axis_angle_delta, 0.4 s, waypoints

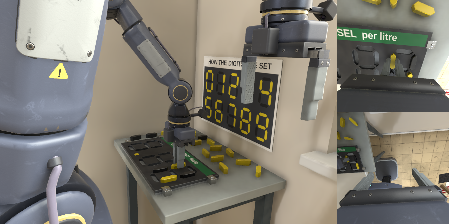R 423 -170 277, 0 0 -100, 0 -100 0, 110. L 431 160 23, 0 0 -100, -2 -100 0, 13. Base. Camera 102 -439 360, 42 87 -25, 90 -44 0

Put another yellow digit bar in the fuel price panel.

right position: -0.1 0.0 0.0; rotation: 0.03 -1.00 -0.02 0.1
left position: 0.0 0.0 -0.1; rotation: -0.42 -0.91 0.01 0.2; gripper: 2.3
base: 0.0 0.0 0.0
